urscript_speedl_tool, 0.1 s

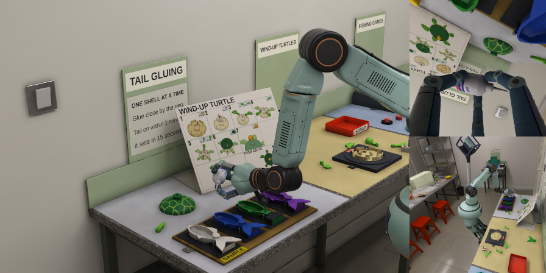R 30 697 1538, -65 30 70, -75 -10 -65, 40, tips 0 -30 146, 20 12 146, -26 15 146. Base. Camera 823, -1 34 94, 100 3 0

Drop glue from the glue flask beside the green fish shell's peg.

speedl(in_tool([-0.009, 0.068, 0.059, -0.03, 0.15, 0.68]), a=5)
rq_move(211)
set_thumb([0.000, 0.000, 0.000])
set_index([0.000, 0.000, 0.000])
set_middle([0.000, 0.000, 0.000])
set_base([0.000, 0.000, 0.00])
